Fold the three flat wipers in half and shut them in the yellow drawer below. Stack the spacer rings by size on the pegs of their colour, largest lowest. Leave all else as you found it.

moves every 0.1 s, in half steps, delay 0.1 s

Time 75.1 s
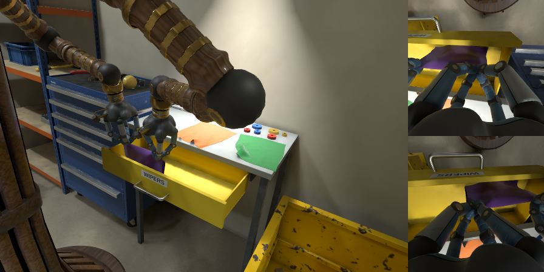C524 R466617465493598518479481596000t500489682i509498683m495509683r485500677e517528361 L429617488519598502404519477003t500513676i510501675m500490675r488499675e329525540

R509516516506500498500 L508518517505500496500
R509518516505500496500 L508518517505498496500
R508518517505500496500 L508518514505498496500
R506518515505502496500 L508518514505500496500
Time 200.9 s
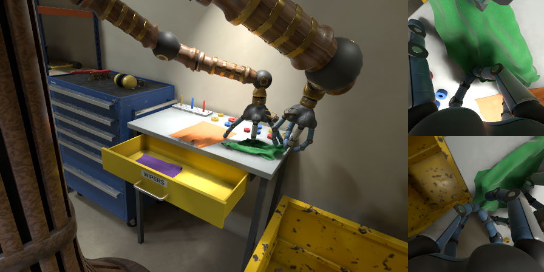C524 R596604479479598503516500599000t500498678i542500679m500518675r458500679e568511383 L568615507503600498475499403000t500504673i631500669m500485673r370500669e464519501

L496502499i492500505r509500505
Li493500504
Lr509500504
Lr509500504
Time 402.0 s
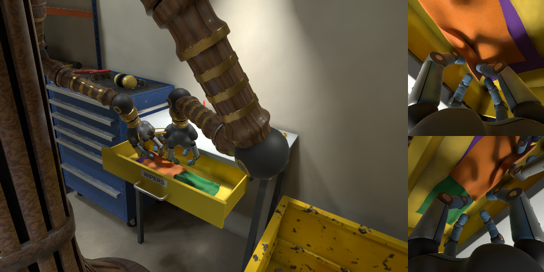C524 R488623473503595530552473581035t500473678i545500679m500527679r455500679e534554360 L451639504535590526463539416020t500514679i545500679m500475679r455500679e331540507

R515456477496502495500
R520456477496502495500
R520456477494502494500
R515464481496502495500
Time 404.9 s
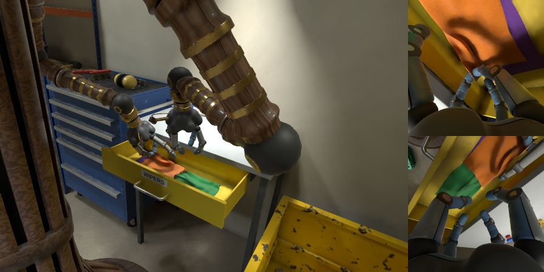C524 R492607464510596524552474582035t500473678i545500679m500527679r455500679e538550358 L451639505535590526463539415000t500503674i626500668m500484678r455500679e331541506

L517498514i508500496 B490498504
L520498513502502501500t500492494i505500497m500513493 B489498504
L520498516i504500498 B488498505
L524498519501502498500i502500499 B487497505
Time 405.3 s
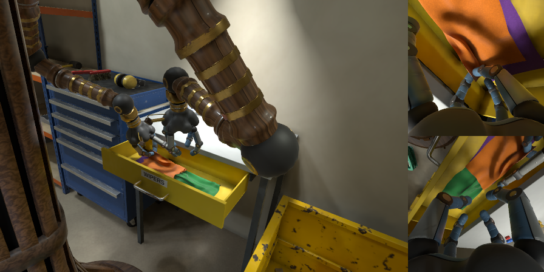C524 R489607461510596524551474582035t500473678i545500679m500527679r455500679e536550356 L451639504535590526463539416000t500502673i638500662m500484679r455500679e330541503

L525498517501504498500t500494496 B486497506
L526498518t500495497 B486498506
L528498519500502500500 B485498506
L527498521e528498520 B484497506
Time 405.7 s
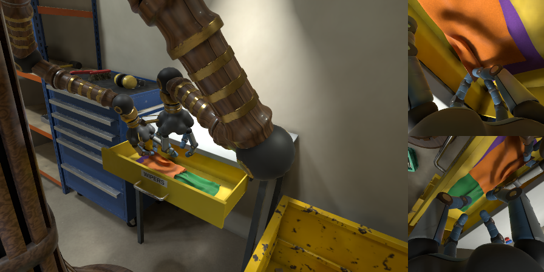C524 R484607458510596525549474583035t500473678i545500679m500527679r455500679e533550353 L451639505535590526463539416000t500502673i640500661m500484679r455500679e329542499

L528498520500502500500e528498520 B484497506
L529498521500504500500 B484497506
L529498521 B484497507
L529498521501502498500 B484497507
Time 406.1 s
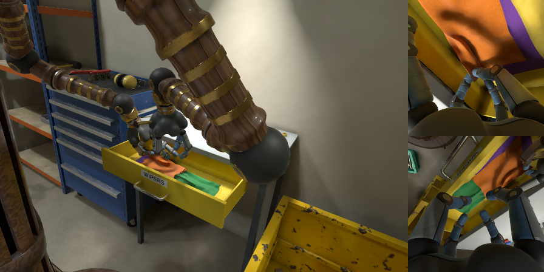C524 R479607453509596525548474584035t500473678i545500679m500527679r455500679e530550350 L452639505535590526463539416000t500501673i640500661m500483679r455500679e329542496

L527498520501502498500 B484497506
L524498521500502500500 B485497506
L525498519500502500500 B486497506
L524498518501502498500 B486498506
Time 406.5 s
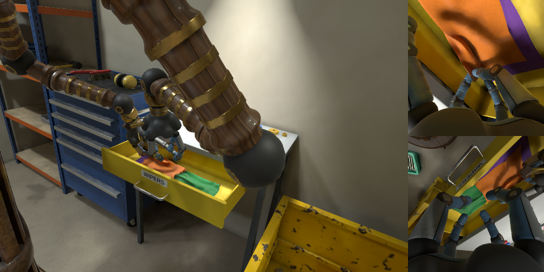C524 R474607449509596525546474585035t500473678i545500679m500527679r455500679e527550346 L451639505535590526463539415000t500501673i640500661m500483679r455500679e328542491

L523498516501504498500 B487498505
L520498513 B488498505
L519498515 B489498504
L517498514 B490498504
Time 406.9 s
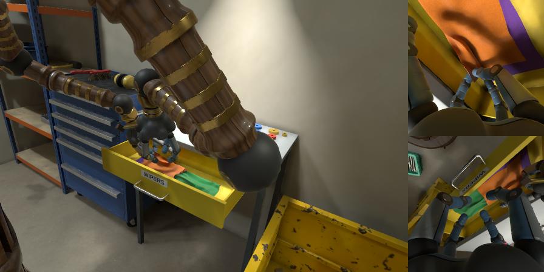C524 R469607445508596525545474586035t500473678i545500679m500527679r455500679e524550343 L451639505535590526463539416000t500501673i640500661m500483679r455500679e328542487

L515498510500502500500e519494515 B492498503
L512498507 B493499503
L509498508 B494499502
L506498505 B496499502
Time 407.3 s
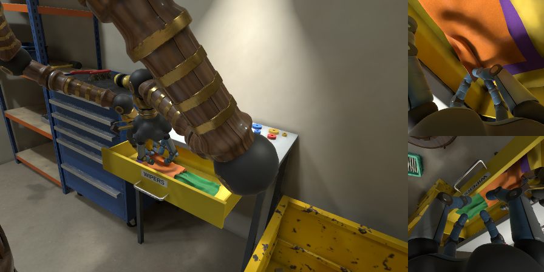C524 R467607442508596525544474586035t500473678i545500679m500527679r455500679e522550341 L451639504535590526463539416000t500501673i640500661m500483679r455500679e328542485

B497500501
hold
L500500500
hold
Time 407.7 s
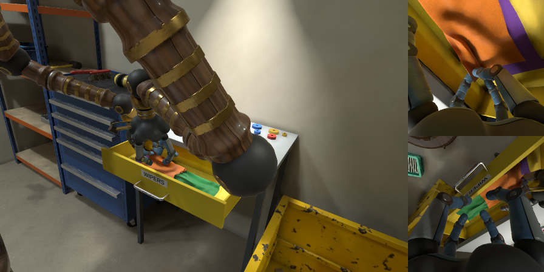C524 R466607441508596525543474586035t500473678i545500679m500527679r455500679e522550340 L451639504535590526463539416000t500501673i640500661m500483679r455500679e328542484

hold
hold
hold
hold
L500498500504500498500
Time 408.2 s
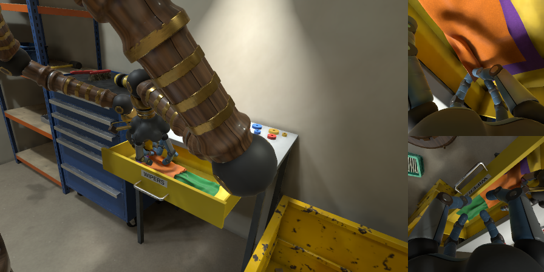C524 R466607441508596525543474586035t500473678i545500679m500527679r455500679e522550340 L451639505535590526463539415000t500501673i640500661m500483679r455500679e328542484

L500498500507500495500
L503500500509500495500
L503500500511500493500
L501500498511500493500
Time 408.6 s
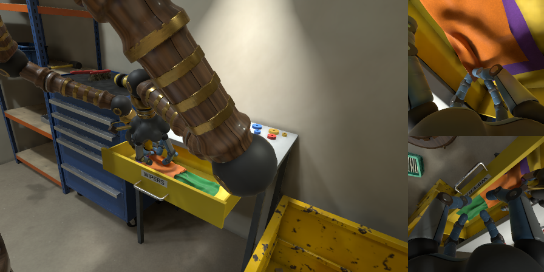C524 R466607441508596525543474586035t500473678i545500679m500527679r455500679e522550340 L451639505537588530464543417000t500501673i640500661m500483679r455500679e327543482

L500498500511500493500
L502498501511500493500
L502500501512500494500
L503500500512500494500
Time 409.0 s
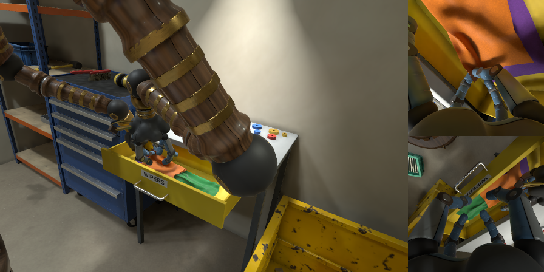C524 R466607441508596525543474586035t500473678i545500679m500527679r455500679e522550340 L452639506542583536467551421000t500501673i640500661m500483679r455500679e324546477

L503498503511500493500
L503500503511500493500
L503500503512500492500
L503500505512500492500
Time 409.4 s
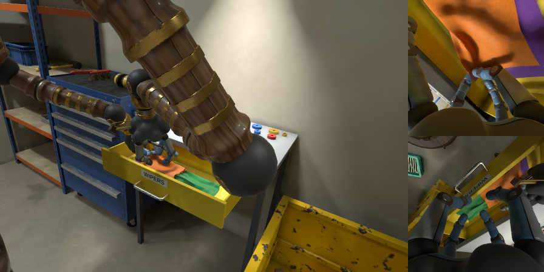C524 R466607441508596525543474586035t500473678i545500679m500527679r455500679e522550340 L453639507545579542469558425000t500501673i640500661m500483679r455500679e323549473

L503500505511500493500
L503502505511500493500
L503500503511500493500
L502500501509500495500
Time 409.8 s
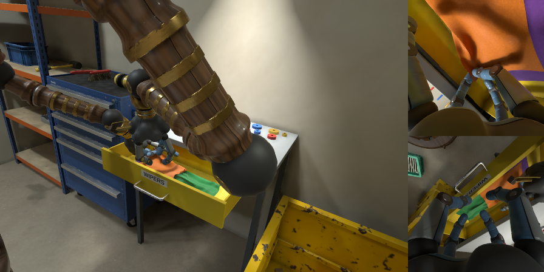C524 R466607441508596525543474586035t500473678i545500679m500527679r455500679e522550340 L454640509550572549472566431000t500501673i640500661m500483679r455500679e322552467

hold
L500498500
hold
hold
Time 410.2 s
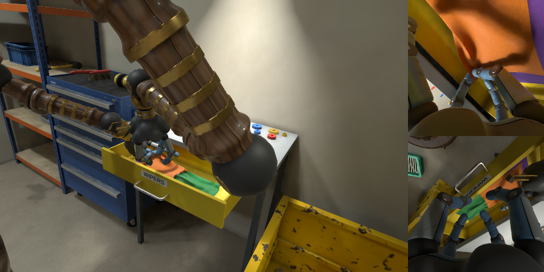C524 R466607441508596525543474586035t500473678i545500679m500527679r455500679e522550340 L454640509551569552474570433000t500501673i640500661m500483679r455500679e322554465

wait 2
Lt500512506m500495500
Lt500513506m500494500
hold
Lm500494501
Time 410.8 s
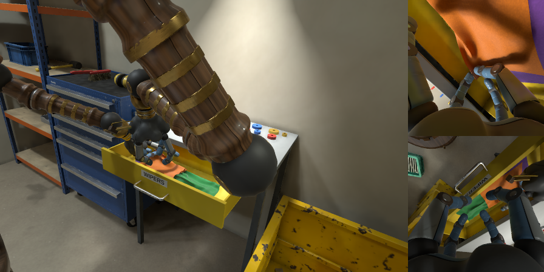C524 R466607441508596525543474586035t500473678i545500679m500527679r455500679e522550340 L454640509551569552474570433009t500510677i640500661m500481679r455500679e321554465

Lm500496500
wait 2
Lm499497500
Lm499495501
Lm499494501
Lm499493502
Lm499492503
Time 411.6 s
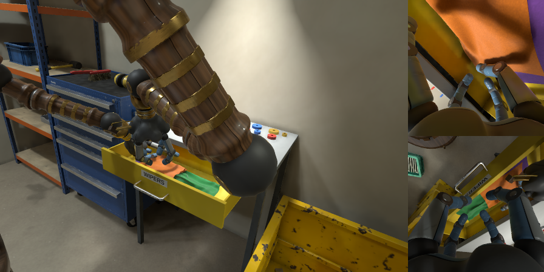C524 R466607441508596525543474586035t500473678i545500679m500527679r455500679e522550340 L454640509551569552474570433019t500514679i640500661m500476678r455500679e322554465

Lm500493504
L495494496m500494503
L494490492m501495503
L492488491497500500500m501498501
L493490489m502502499
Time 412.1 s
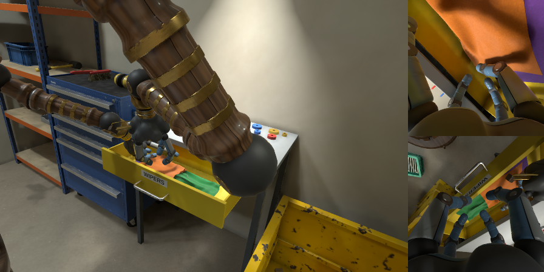C524 R466607441508596525543474586035t500473678i545500679m500527679r455500679e522550340 L454639508551568552474570433023t500514679i640500661m500471681r455500679e321553464

L498492493m500504498
hold
L500498497m499502499
hold
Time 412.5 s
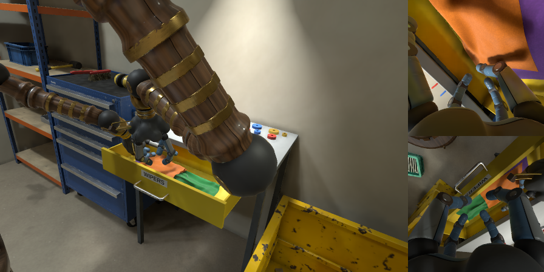C524 R466607441508596525543474586035t500473678i545500679m500527679r455500679e522550340 L453638507551569551474569433021t500514679i640500661m500474680r455500679e319553465

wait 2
R497500495501502498500 L498488493496500505500
R494502492504504495500 L494476488491500511500e506476541
R492506488507504495500 L488462483486502517500e506464559
R490508484508506494500 L486452479482504522500
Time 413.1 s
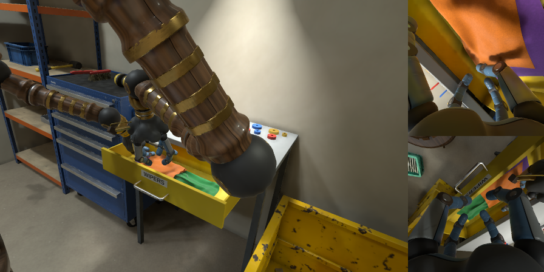C524 R465607441510596526544472585035t500473678i545500679m500527679r455500679e521550340 L452635506549573549471566430020t500514679i640500661m500474679r455500679e320550469

R488508483509508492500 L485446477481504523500
R487506484509508492500 L482444478481506523500
R489508486508506491500 L477442481484508520500
R489510486508506491500 L473438486485508519500
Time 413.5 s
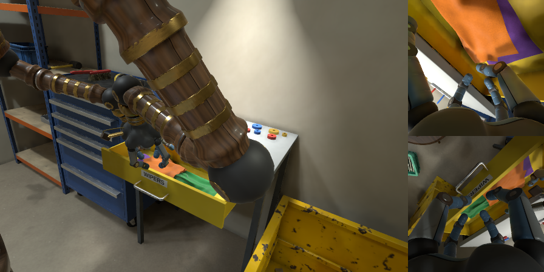C524 R463609438516593532547464581035t500473678i545500679m500527679r455500679e520552338 L448625501537585537460551424020t500514679i640500661m500474679r455500679e321541481

R489512486509506492500 L470438489485508519500e502448551
R487514487511506493500 L470438489488508518500e504446549
R489518488511502493500 L470438489488508518500
R490520490511500493500 L469438488486510517500
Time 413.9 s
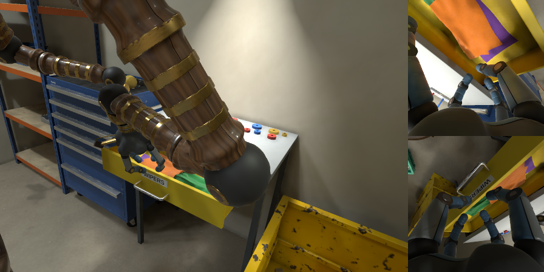C524 R461612436524590537548456576035t500473678i545500679m500527679r455500679e518553337 L442612498528593526449537422020t500514679i640500661m500474679r455500679e320531491

R490522490511500493500 L463442488487508516500
R490524490511500493500 L458450489490508515500
R489524491511500493500 L449458490493508512500
R491524492513500493500 L442462489492506509500
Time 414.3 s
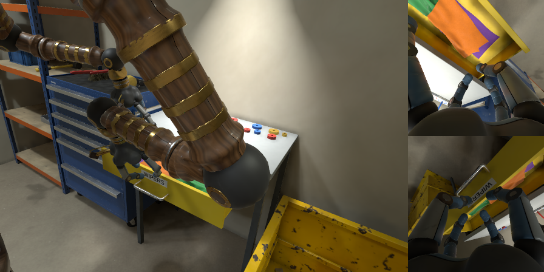C524 R459617434528585544546448572035t500473678i545500679m500527679r455500679e518553336 L433600496518597516440524423020t500514679i640500661m500474679r455500679e318521497

R491524492512500492500 L439464489492504509500e461458507
R491524492511500493500 L441466490495506509500
R492524494509500495500 L441468490495506509500
R495526496509498495500e503498513 L439466489492506509500
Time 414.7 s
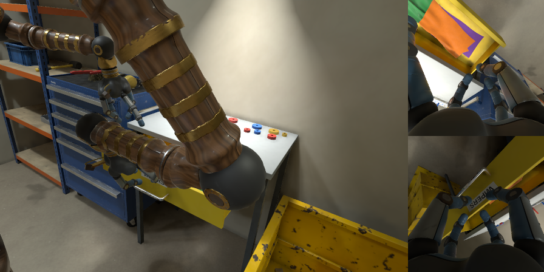C524 R457622433533579551542439567035t500473678i545500679m500527679r455500679e517554336 L420592493513598511436517426020t500514679i640500661m500474679r455500679e309512498

R498528499508498496500e510494526 L439466489492506509500
R498528499505500497500e511492534 L441466490494506508500
R499528502505500497500e507492539 L442466489494506508500
R500528503505500497500e507490542 L440466488495506509500
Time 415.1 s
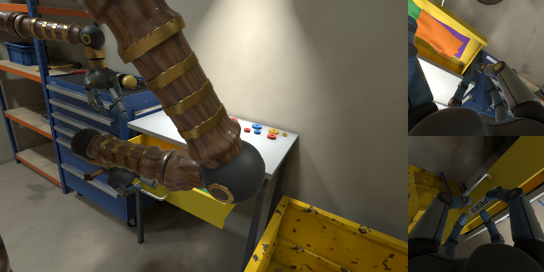C524 R456628434536575556540434563035t500473678i545500679m500527679r455500679e517553341 L407585491508599506431510428020t500514679i640500661m500474679r455500679e299504497

R502530501505500497500e506490543 L440466488494506511500
R502528501504500498500e504492542 L442468489492506509500
R499522502504500498500e502494535 L454474491495504506500
R499514502e501494527 L468480492496502505500
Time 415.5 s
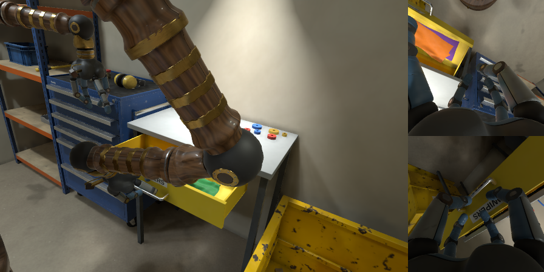C524 R456635435538572559538430561035t500473678i545500679m500527679r455500679e518551350 L394578489502600502428503431020t500514679i640500661m500474679r455500679e289494494

R501506498e501496514 L484490495
Re502498504
R501500498
L501498498
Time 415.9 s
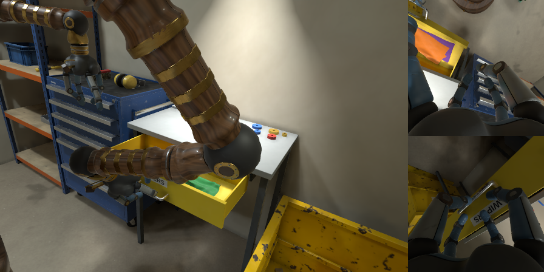C524 R456637435538571560538429560035t500473678i545500679m500527679r455500679e519551354 L389576488500600500427500432020t500514679i640500661m500474679r455500679e286491492

hold
R503500503
R506500508
R511498512
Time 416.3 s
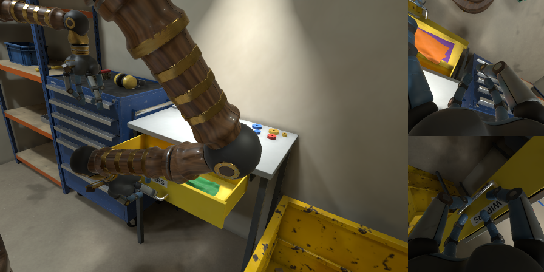C524 R457637436538571559538429560035t500473678i545500679m500527679r455500679e518551354 L389576488500600500427500432020t500514679i640500661m500474679r455500679e286491492

R511498514
R512498517
R513498519
R515498523
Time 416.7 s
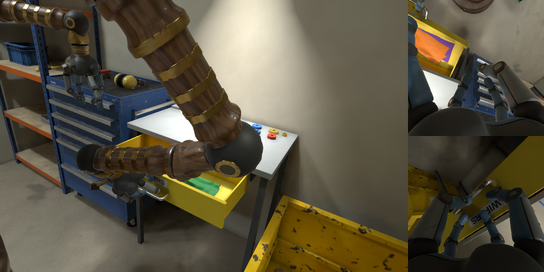C524 R459637439538571559538429560034t500473678i545500679m500526678r455500679e519550354 L389576488500600500427500432020t500514679i640500661m500474679r455500679e286491493

R522500530t500500501m501504502 L500498497
R527500537m501506503
R531500544m502508503e507490516
R534500551t500501500m501508503e509488520
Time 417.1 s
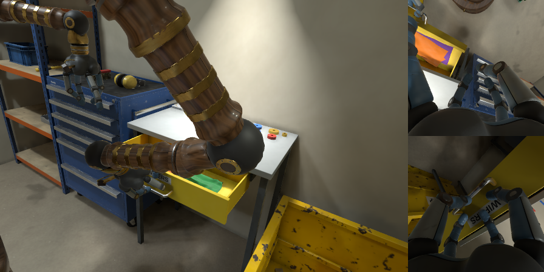C524 R463637446538571559538429560034t500472679i545500679m500526679r455500679e520549355 L389576488500600500427500432020t500514679i640500661m500474679r455500679e286491492

R537500553m501509503e508488519
R537498553e506490518
R535498555m500507501e506490521
R537498556m499506501e506488521
